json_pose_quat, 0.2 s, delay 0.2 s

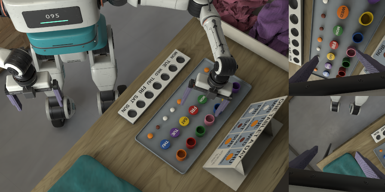R 465 -57 282, 0 0 -100, 0 100 0, 128. L 442 507 86, 6 -26 -96, 35 91 -22, 128. Base. Camera 1179 257 1562, -48 3 -88, 11 99 -3
{"right": {"position": [0.465, -0.057, 0.282], "rotation": [0.000, 0.000, 1.000, -0.001], "gripper": 0.128}, "left": {"position": [0.442, 0.507, 0.086], "rotation": [0.053, 0.171, 0.976, -0.124], "gripper": 0.128}, "base": [0.000, 0.000, 0.000]}

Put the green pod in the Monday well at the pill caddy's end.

{"left": {"position": [0.478, 0.496, 0.085], "rotation": [0.033, 0.284, 0.955, -0.079]}}
